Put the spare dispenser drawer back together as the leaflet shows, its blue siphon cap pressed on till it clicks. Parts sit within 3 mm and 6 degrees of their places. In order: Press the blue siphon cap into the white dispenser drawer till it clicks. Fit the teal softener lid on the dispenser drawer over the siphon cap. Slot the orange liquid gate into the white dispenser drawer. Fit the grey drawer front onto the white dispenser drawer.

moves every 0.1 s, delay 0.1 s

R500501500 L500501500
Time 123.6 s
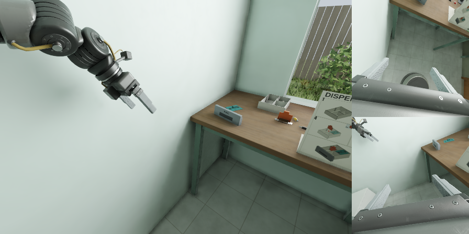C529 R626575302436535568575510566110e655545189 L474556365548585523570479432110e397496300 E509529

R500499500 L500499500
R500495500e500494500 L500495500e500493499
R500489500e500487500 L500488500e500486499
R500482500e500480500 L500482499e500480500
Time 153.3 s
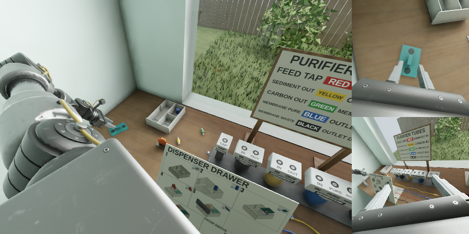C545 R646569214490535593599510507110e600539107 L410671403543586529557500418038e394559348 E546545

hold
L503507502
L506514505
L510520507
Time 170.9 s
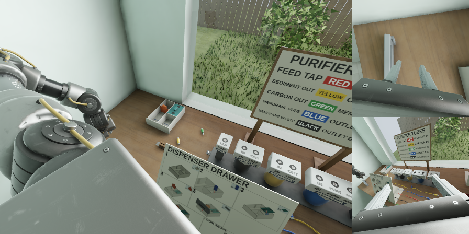C545 R646568214490535593599510507110e600539107 L410656372472589537579499561047e387548340 E546545

L470511477499485500500
L479511487500489500500
L489508495500494500500
hold
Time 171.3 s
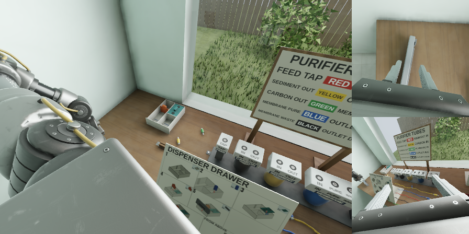C545 R646568214490535593599510507110e600539107 L399660364466589531566499575047e385545338 E546545

hold
hold
L499508502
L497515504
L494521506
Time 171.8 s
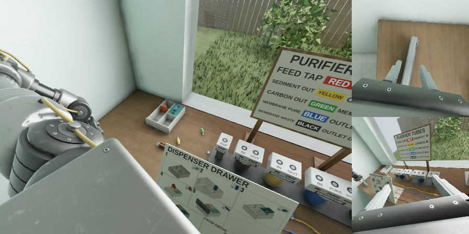C545 R646568214490535593599510507110e600539107 L398661364466589530566500575047e385546338 E546545

L492522507
L493519506
L495514504
L498507502
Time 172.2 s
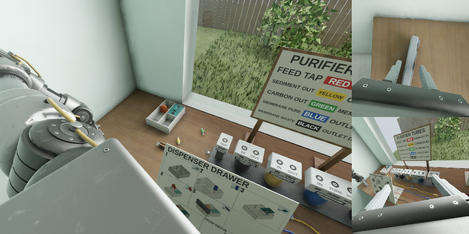C545 R646568214490535593599510507110e600539107 L395669366466589530566500575047e388550342 E546545

hold
hold
L500501500500500500460
L500501500500500500460
L500501500500500500460
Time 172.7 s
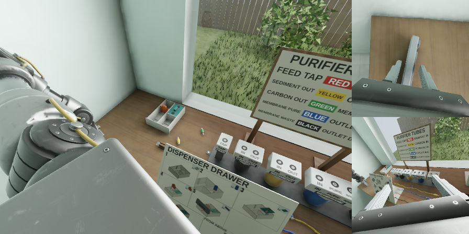C545 R646568214490535593599510507110e600539107 L395670367466589530566500575047e389551343 E546545

L500501500500500500461
hold
hold
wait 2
L502494501
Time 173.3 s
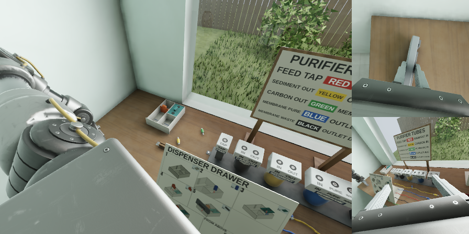C545 R646568214490535593599510507110e600539107 L395670367466589530566500575022e389551343 E546545

L508487503500499500500
L521483510500498500500
L536484517499497499500
L546487523499497499500
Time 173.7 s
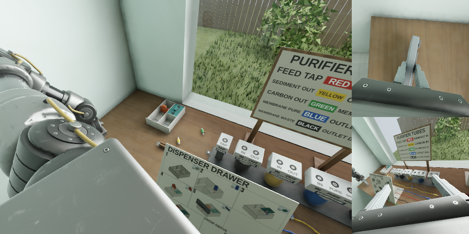C545 R647568214490535593599510507110e601539107 L401665370466589529564500576022e389550342 E546545

L550489527499497500500
L551491528500497500500
L550491527500496500500
L551492527500496500500e540517529
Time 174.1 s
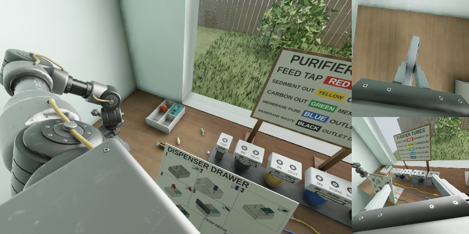C545 R646568214490535593599510507110e600539106 L422660381465590527561500580022e400559353 E546545

L551492528500497501500e544514529
L551492528501497501500e547508528
L551494527500496500500e550504526
L551494528500496500500e555497525
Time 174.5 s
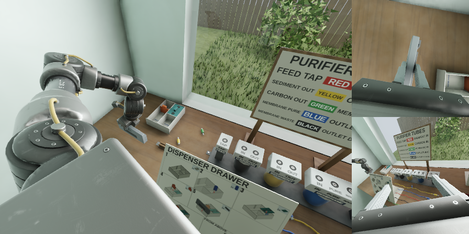C545 R646569214490535593599510507110e600539107 L440657391464590525557500582022e414563362 E546545

L550494528500497501500e558491523
L548495528501497501500e558487519
L545496527501497501500e558485515
L535498523501497500500e548486510
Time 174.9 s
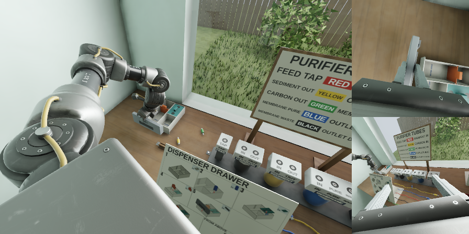C545 R646569214490535593599510507110e600539107 L459655402462589523553501585022e436561371 E546545

L524500517501498500500
L511501509
hold
L499501500
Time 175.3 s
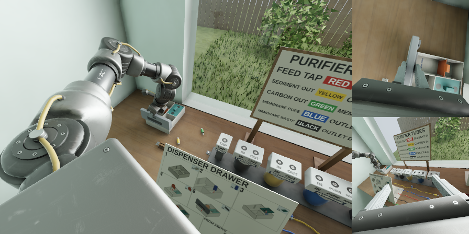C545 R646569214490535593599510507110e600539107 L468654408461589523551500586022e451557374 E546545

hold
hold
L500501500500499500500
L499503499
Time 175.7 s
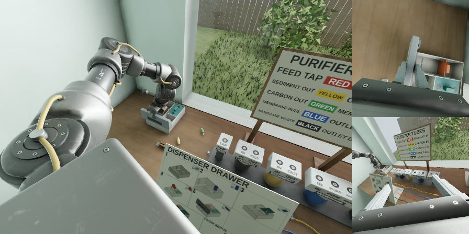C545 R646569214490535593599510507110e600539107 L468654408461589523551500586022e451557374 E546545

L498504499
L498506499
L499507500
L500507500
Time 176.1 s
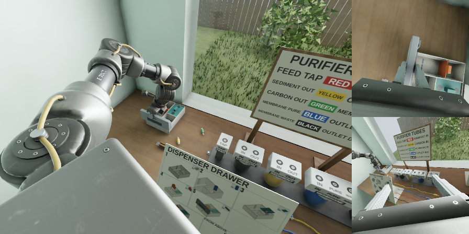C545 R646569214490535593599510507110e600539107 L467656408461589523550500587022e451558374 E546545

L501506500
L500507499
L500507499
L500507500
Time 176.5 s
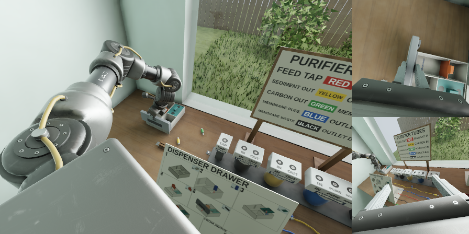C545 R646569214490535593599510507110e600539107 L467659408461589523550500587022e451560374 E546545

L500507500
L500507500
L500507500
L500506500
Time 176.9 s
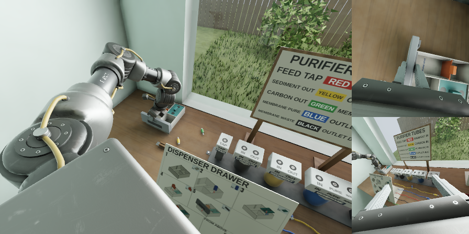C545 R646569214490535593599510507110e600539107 L467661408461589523550500587022e452561374 E546545

L500507500
L500507500
L500507500
L500506500
